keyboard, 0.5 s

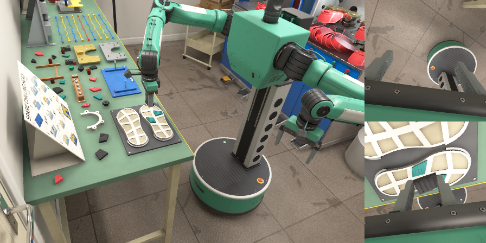R -84 714 997, 1 100 1, -34 -1 94, 40. L 457 647 669, 0 100 0, -73 0 69, 110. Base. Camera 1700, 6 63 77, 100 -9 0

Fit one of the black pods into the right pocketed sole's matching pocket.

R> d31 f64 s57 e8 x12
